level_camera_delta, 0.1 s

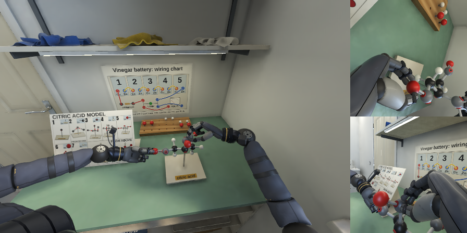R 69 368 387, -83 55 -10, -48 -61 63, 4, tips 15 37 125, 23 56 125, 6 56 125, -10 40 66, -22 39 60. L -108 455 384, 100 -6 -8, -9 -77 -63, 21, tips 15 -27 125, 24 -64 125, 6 -64 125, -10 -42 58, -22 -41 52. Base. Head 22 33. Camera 590, 0 55 84, 100 0 0

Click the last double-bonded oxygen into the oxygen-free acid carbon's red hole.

R494505499500500500499t500500500i500500500m501501500r500500500l500500500 L506497498501499500484t501480494i499509498m499510496r500500501l501500501 B500500500 E499500
